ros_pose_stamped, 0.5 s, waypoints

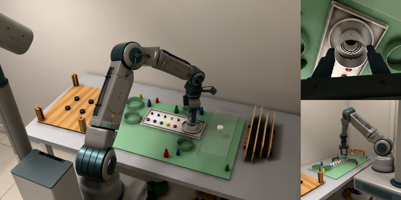R 592 -162 85, 0 0 -100, -88 -48 0, 53. Base. Camera -516 -505 1026, 72 36 -59, 42 -90 -4
pose: {position: {x: 0.5921, y: -0.1618, z: 0.0854}, orientation: {x: -0.860, y: 0.511, z: 0.000, w: 0.001}}
gripper: {position: 0.0533}
base: {forward: 0.0000, left: 0.0000, turn_left: 0.000}

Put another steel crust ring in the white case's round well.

pose: {position: {x: 0.5918, y: -0.1616, z: 0.0764}, orientation: {x: -0.860, y: 0.511, z: 0.000, w: -0.001}}
gripper: {position: 0.0435}
base: {forward: 0.0000, left: 0.0000, turn_left: 0.001}
